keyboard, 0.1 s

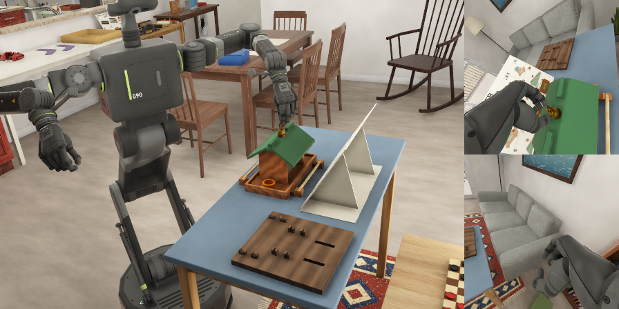R -454 519 1029, 41 91 -1, 15 -8 -98, 11, tips 18 29 107, 18 65 108, 7 44 74, -10 40 66, -21 39 60. L 142 619 1525, 0 100 1, -24 -1 97, 16, tips 15 -31 124, 24 -62 126, 6 -62 125, -10 -40 66, -21 -40 60. Base. Camera 860, -3 44 90, 100 8 0

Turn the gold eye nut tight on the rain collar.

L> a1 q9
